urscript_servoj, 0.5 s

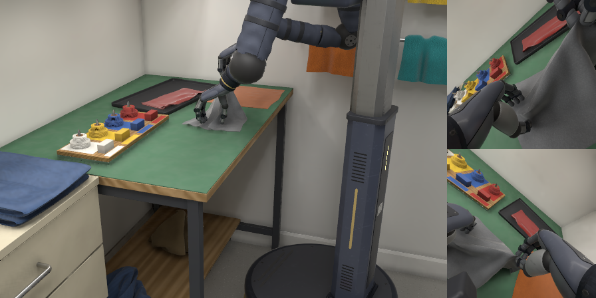R joints -1 14 -35 111 -6 -69 29, 423 -70 124, 0 0 -100, 98 20 0, 0, tips 16 43 122, 21 56 124, 4 54 124, -12 52 122, -28 54 109. L joints 8 23 -61 96 -19 -71 80, 391 86 24, 0 0 -100, -98 -20 0, 45, tips 15 -17 124, 21 -77 125, 4 -77 125, -13 -77 122, -28 -79 110. Torso joints 897. Base. Camera -512 1481 596, 49 -79 -38, -85 -53 0
servoj([-0.0147, 0.2447, -0.6163, 1.9395, -0.1038, -1.2060, 0.4993]) # right
rq_move(255) # right
set_thumb([0.016, 0.043, 0.122]) # right
set_index([0.021, 0.056, 0.124]) # right
set_middle([0.004, 0.054, 0.124]) # right
set_ring([-0.012, 0.052, 0.122]) # right
set_little([-0.028, 0.054, 0.109]) # right
servoj([0.1454, 0.3938, -1.0719, 1.6717, -0.3283, -1.2321, 1.4004]) # left
rq_move(136) # left
set_thumb([0.015, -0.017, 0.124]) # left
set_index([0.021, -0.077, 0.125]) # left
set_middle([0.004, -0.077, 0.125]) # left
set_ring([-0.013, -0.077, 0.122]) # left
set_little([-0.028, -0.079, 0.110]) # left
set_torso([0.897])
set_base([0.000, 0.000, 0.0000])

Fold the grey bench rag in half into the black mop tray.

servoj([-0.0139, 0.2453, -0.6155, 1.9411, -0.1025, -1.2080, 0.4985]) # right
set_thumb([0.016, 0.050, 0.119]) # right
set_index([0.021, 0.052, 0.123]) # right
set_middle([0.004, 0.053, 0.123]) # right
set_ring([-0.012, 0.053, 0.122]) # right
set_little([-0.028, 0.055, 0.109]) # right
servoj([0.1482, 0.3764, -1.0743, 1.6562, -0.3352, -1.2326, 1.4013]) # left
set_thumb([0.015, -0.018, 0.124]) # left
set_index([0.021, -0.076, 0.125]) # left
set_middle([0.004, -0.076, 0.125]) # left
set_little([-0.028, -0.079, 0.109]) # left
set_base([0.000, 0.000, 0.0003])
